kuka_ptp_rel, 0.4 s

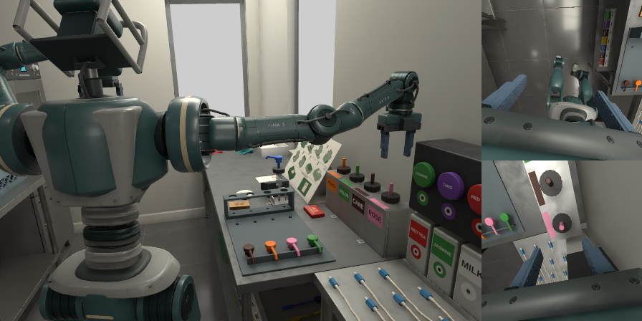R joints 75 75 -21 29 38 -110 -71, 278 -776 328, 1 1 -100, 23 -97 -1, 64. L joints 142 41 -102 112 134 -97 70, 320 144 488, 0 0 -100, 0 -100 0, 110. Torso joints 476. Base. Camera -672 -397 595, 96 9 -28, 8 -100 -5

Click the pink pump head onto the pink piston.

R: PTP_REL {A1 -0.43, A2 0.25, A3 0.21, A4 0.25, A5 0.36, A6 -0.05, A7 0.01}
L: PTP_REL {A1 0.18, A2 0.01, A3 0.10, A4 0.21, A5 0.14, A6 0.01, A7 0.22}
SET_base({forward -17.3, left -4.8, turn_left -0.04})
